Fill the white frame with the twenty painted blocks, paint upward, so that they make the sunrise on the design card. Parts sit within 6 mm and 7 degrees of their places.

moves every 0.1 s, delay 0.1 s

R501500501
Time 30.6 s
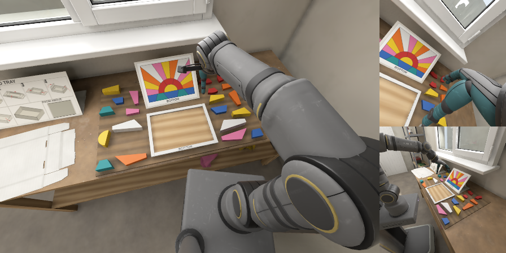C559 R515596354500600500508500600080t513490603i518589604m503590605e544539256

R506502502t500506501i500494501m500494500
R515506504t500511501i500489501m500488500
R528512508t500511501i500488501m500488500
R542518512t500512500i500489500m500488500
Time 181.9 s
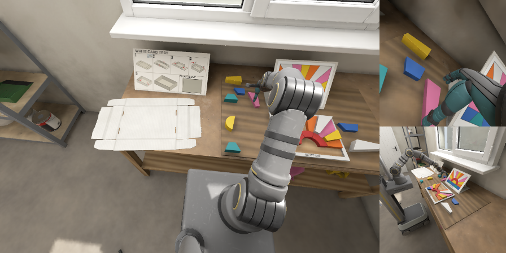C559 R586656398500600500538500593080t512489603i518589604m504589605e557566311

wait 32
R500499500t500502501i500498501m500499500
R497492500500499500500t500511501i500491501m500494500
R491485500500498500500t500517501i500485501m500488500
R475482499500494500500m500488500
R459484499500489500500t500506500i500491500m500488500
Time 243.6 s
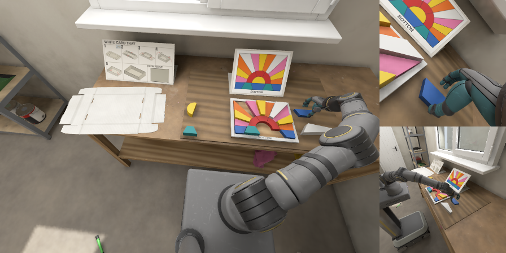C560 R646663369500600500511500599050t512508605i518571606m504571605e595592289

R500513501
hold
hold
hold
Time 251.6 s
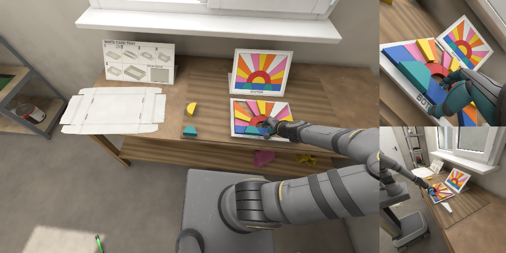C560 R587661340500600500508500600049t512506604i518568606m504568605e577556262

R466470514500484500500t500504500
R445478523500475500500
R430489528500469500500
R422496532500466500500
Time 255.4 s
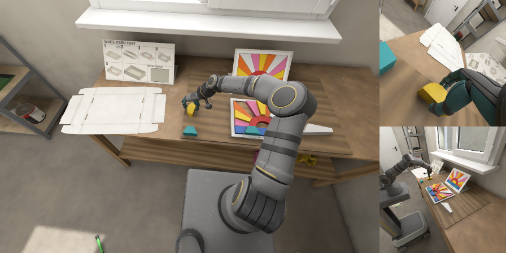C560 R499664375500600500405500530042t513512604i518567606m504567606e561578312

Rt500504500i500495500m500495500
Rt500504500i500494500m500495500
Rt500499500i500499500m500499500
Rt500504499i500497499m500499499
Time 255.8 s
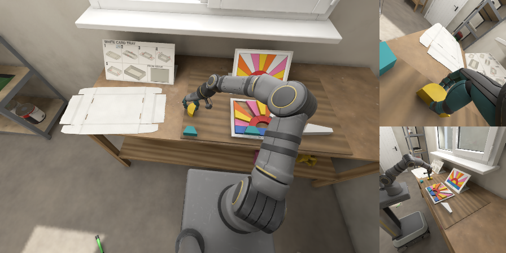C560 R499664375500600500405500530036t513514605i518562606m504562606e561578312

Rt500509499i500495499m500498499
R500498500t501512498i499493499m500497499
R500489500
R502477499500501500500t501512498i499492498m500495499
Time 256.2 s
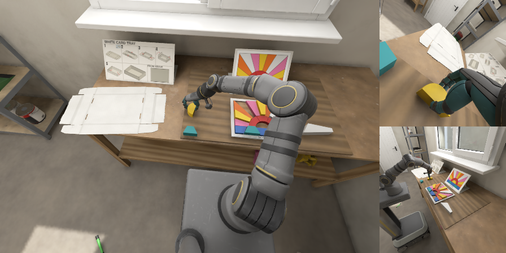C560 R499662375500600500405500530034t513515604i517562606m504563605e561577312

R512464496500505500500
R526459492500511500500
R548467486501521500500
R567480481502529499500
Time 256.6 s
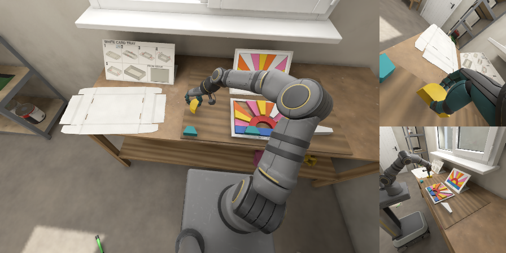C560 R507651373500600501409500541034t513515604i517562605m503562605e563567303

R580492477502535498500
R584497476502537498500
R585499475501538498500
R585500475501538498500
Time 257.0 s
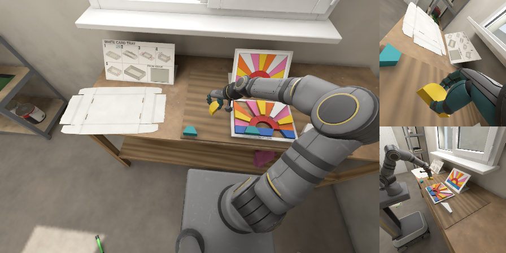C560 R534649365503600503433499575034t513515604i517562605m503562605e568556284

R584499476501538497500
R584499476501537497500
R584499476500537497500
R583501477500537497500
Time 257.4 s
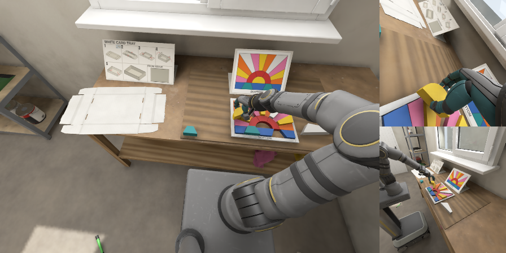C560 R563649356507600502472500596034t513515604i517562605m503562605e566551272

R574505480500534497500
R562511483500528497500
R541515489500518498500
R523517494500510499500
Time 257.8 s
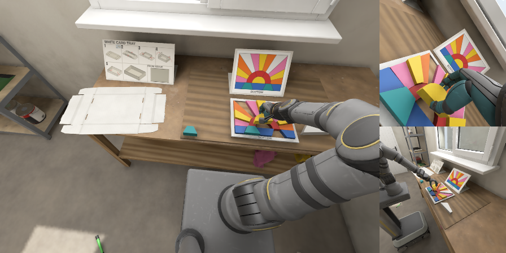C560 R585652350509600500507500600034t513515604i517562605m503562605e565550270

R509513499t500511498i500493499
hold
hold
hold
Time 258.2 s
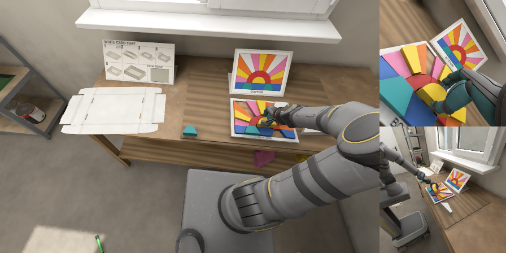C560 R587655349510600499510500599034t513515604i518562605m503562605e567551272

hold
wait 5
R500501501499499499500
R500502501
R500503502499498499500
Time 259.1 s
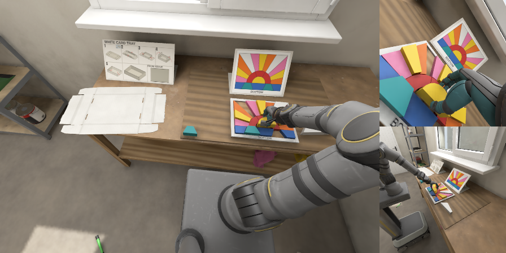C560 R587656350511599499509500600034t513515604i518562605m503562605e567551273

R500503501
R500503501499499500500
R500503500
R499502500
